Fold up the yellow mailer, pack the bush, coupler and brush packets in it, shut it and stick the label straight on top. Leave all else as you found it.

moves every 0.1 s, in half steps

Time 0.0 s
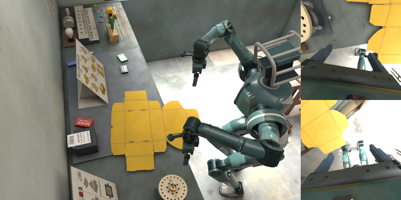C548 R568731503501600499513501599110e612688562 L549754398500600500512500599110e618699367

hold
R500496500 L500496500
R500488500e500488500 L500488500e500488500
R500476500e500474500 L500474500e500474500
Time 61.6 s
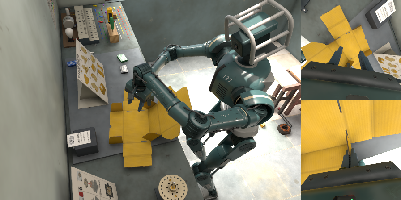C548 R506770488507600500493500600002e538725553 L489711436482598498416486553050e547676382

R483500499504500462500 L553412556513434500500
R483502499503500461500e479480450 L563442574512436499500
R483502499503500461500e478470448 L569468588511436501500
R483504499504500462500e480468440 L572488596509444500500
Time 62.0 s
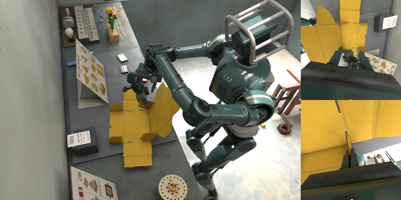C548 R502770487535594502493500600002e533720543 L503700453482598498402483508050e548667388

R483506499504500462500e485474429 L571496593509456500500
R482504500505500467500e490480422 L556502573505476498500
R484506501503500470500 L540500552503492499500e505474531
R489504499502500477500 L523500531e509472519
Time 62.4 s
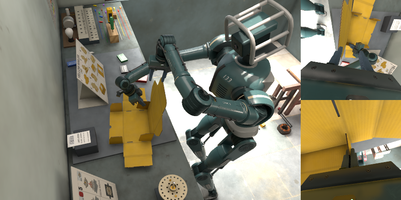C548 R499771487556582504492501600002e531716526 L514700467483599498402483493050e547662397

L511500514e507484508
hold
hold
hold
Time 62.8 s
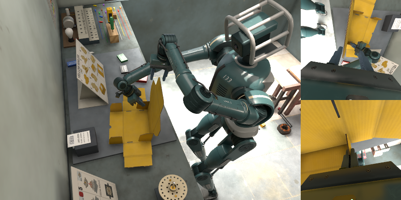C548 R498771487558581504492500600002e531715521 L515700468483599499402483493050e548660398

hold
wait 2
R502502501 L500500500
R504500502
L500498500
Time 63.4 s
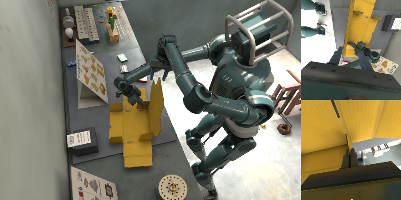C548 R498771487558581504492500600002e531716522 L515700467483599499402483493050e548660398

R502500501
hold
hold
L514516507500498504480
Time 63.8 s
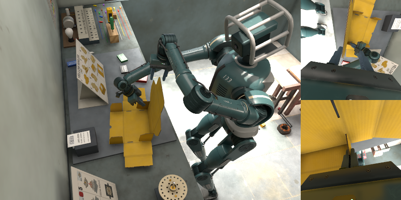C548 R499771487558581504492500600002e531716522 L515700467483599499402483493050e548660398

L531530514498496508500e516472499
L532536513498496508500e543430507
L514540504e538442509
L496548498e514478507
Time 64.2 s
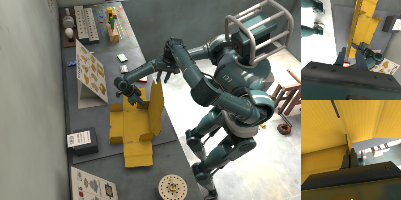C548 R499771487558581504492500600002e531715522 L520707470478597497403478491030e554651399

L487554499e499498506
L487546499e497500505
L494526499
hold
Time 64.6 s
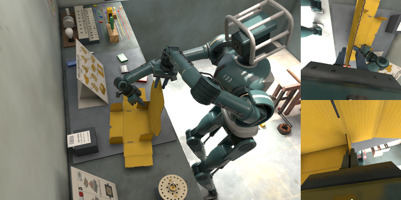C548 R499771487558581504492500600002e531715522 L518716469478598498403478491030e554651400

hold
L500498500500500500470
hold
hold
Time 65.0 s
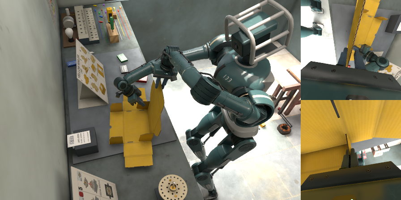C548 R499771487558581504492500600002e531715522 L518716469478598498403478491017e554651400

L500500500
hold
hold
hold
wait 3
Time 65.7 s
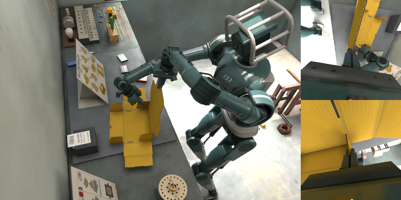C548 R499771487558581504492500600002e531715522 L518716469479598498403478490002e554651400

R502500501501500498528
hold
hold
hold
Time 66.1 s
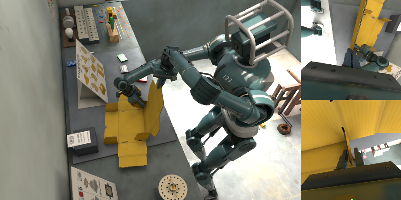C548 R499771487559581504492500600021e531715521 L518716469478598498403478491002e554651400

hold
hold
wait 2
R498470499 L500502500501500494500
R494440504e490460513 L500506500501500487500
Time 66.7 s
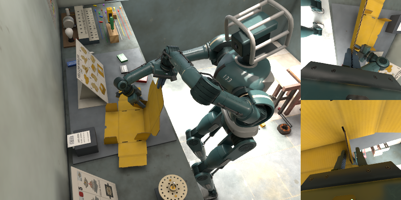C548 R499769487559581505492500600030e531715522 L518716469480598498403480490002e554651400

R480420524e489426519 L498508499502500486500
R467420551500500504500e485414522 L497506501502500486500
R453438577498502519500e494426561 L499506502502500486500e492504503
R450462593495500533500e503444603 L499506502501500483500e489518504
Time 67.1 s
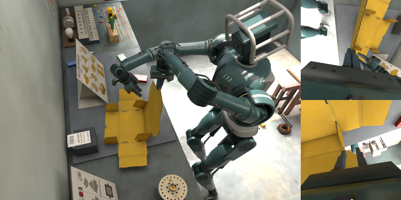C548 R494754494556582505492500600030e528699529 L517717469488599499401488490002e551653401

R465478598497500540500e515456633 L499508502502500486500
R481480593496498542500 L500506500501500487500
R501482587496498542500 L501502498501500489500
R523486584495498544500
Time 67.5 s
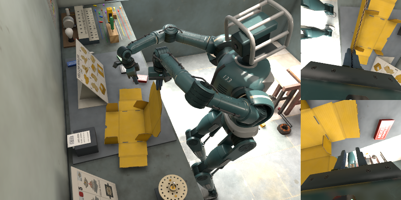C548 R488749517526596502492500600030e535691558 L517718469498600500400498490002e549657401

R539490582495500544500
R549490589496500547500 L511502492501506498500
R557488595496498551500 L523502480501516498500
R552488582497498545500 L535502463500530496500
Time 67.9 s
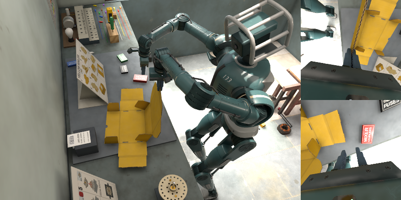C548 R498747535491600499491500600030e557690588 L519718467499600500400499496002e550657399

R542492562495498533500 L543502451500540496500
R523496535498498519500 L546502435499550493500
L546504426499560493500
L536504422499564493500e525516428
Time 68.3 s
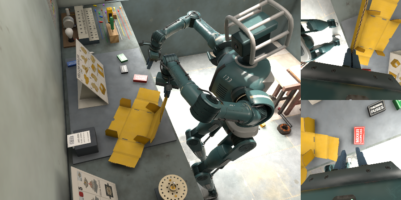C548 R504745544474596497490500599030e572693597 L528719455501600499405501531002e554660384

L526502421496564494500
L512502426496564494500
L500502429496564494500
L487504434494564495500
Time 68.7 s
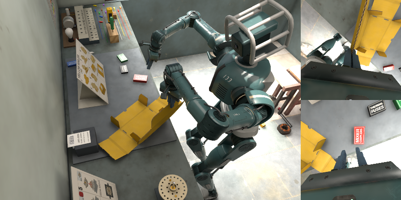C548 R504746544474597497490500599030e571693597 L531719439503600497430504571002e559664371

L478502439494566495500
L466502446493566497500
L456502453495564497500e502510492
L445502461494564499500e495508502
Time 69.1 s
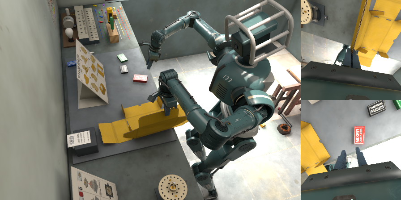C548 R504746544474597497490500600030e571693597 L524719427502600492471508595002e560669366

L437502470494566499500
L428504479493566501500
L422504488493566501500
L415502498492566503500
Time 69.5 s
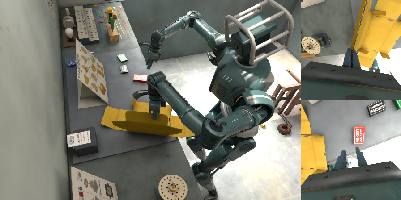C548 R504746544474597497490500600030e571693597 L512719423499599489512511599002e556672369

L413504506494566504500
L408504517494566504500e465506550
L404504526493566506500e465500561
L403504536495566506500
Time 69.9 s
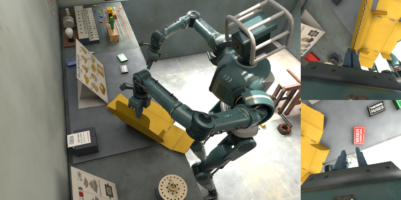C548 R504745544474597497490500600030e571692597 L491719425491599488561515578002e549673380

L404504545495566506500
L402504554497566507500
L403504561497566507500
L414504561497560507500
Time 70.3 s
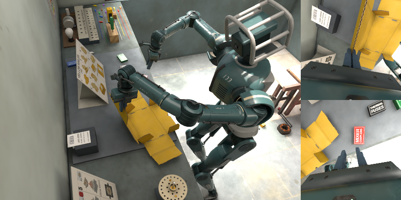C548 R504746544474597497490500600030e571693597 L471719436485599493590517541002e541677399

L426502558498550508500
L445502547498540508500
L459500536499530511500
L475500521499516511500
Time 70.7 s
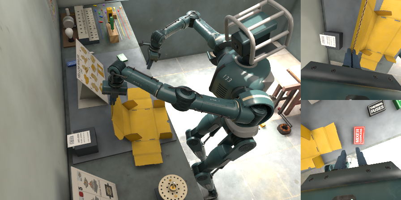C548 R504746544474597497490500600030e571693597 L460720446480598497597520512002e539680418

L487498509501506507500
hold
hold
hold
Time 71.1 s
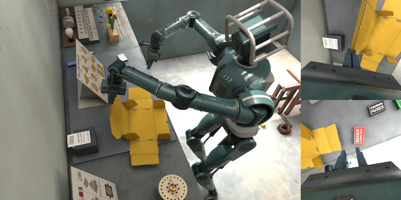C548 R504746544474597497490500600030e571693597 L458720447478597498597523510002e539681420

hold
hold
L495498502
hold
hold
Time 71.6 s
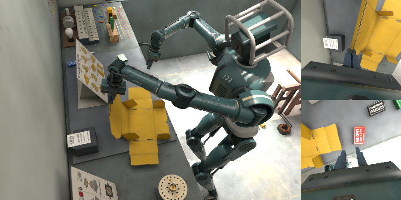C548 R504746544474597497490500600030e571693597 L458720447477597498597523510002e539681421

L497500501
hold
R496502489499500502506
R487504465500500504500
R477504436499500506500e452488471
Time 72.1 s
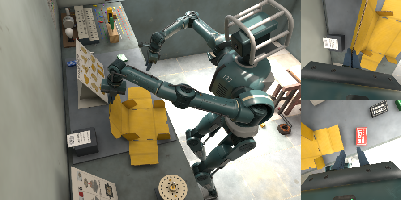C548 R502746539473596497490500600036e569692596 L458720447477597498597523510002e539681421

R467506410499502511500e433486455
R461506394499502513500e424488445
R461508389499500513500
R461510389498500514500
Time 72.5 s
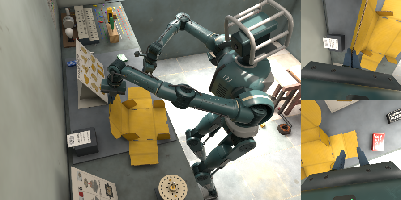C548 R493748517464593497491500600036e553690585 L458720447477597498597523510002e539681421

R461518389498500514500
R463526390499500513500
R465538395499500511500e442514416
R464552408498500508500e452520418
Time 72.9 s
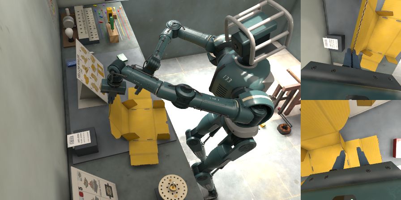C548 R486754495457590497491500600036e539692567 L458720447477597498597523510002e539681421

R456572433e463536428 Le502492492
R455580459499500502500e475542444
R465568481
R478546496
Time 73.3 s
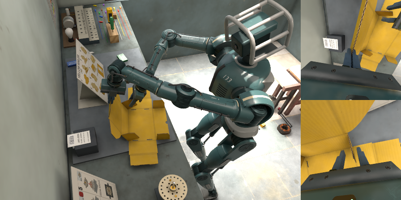C548 R477769487456590496492500600036e533700554 L458720447477597498597523510002e539680421

R489520504
hold
hold
R499500502500500500464
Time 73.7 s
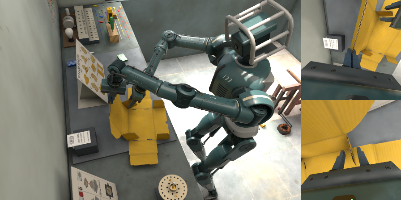C548 R477770487455589496491500600036e533701554 L458720447477597498597523510002e539680421

hold
hold
hold
hold
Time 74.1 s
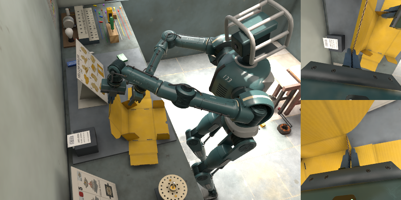C548 R477770487455589496491500600003e533701554 L458720447477597498597523510002e539680421

hold
hold
hold
L498500499501500503540
L498500499501500503540
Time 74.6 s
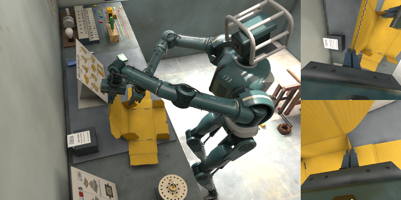C548 R477770487456589496491500600002e533701554 L458720447477597498597523510005e539680420

L500500500500500500540
L499500502500500500536
hold
hold
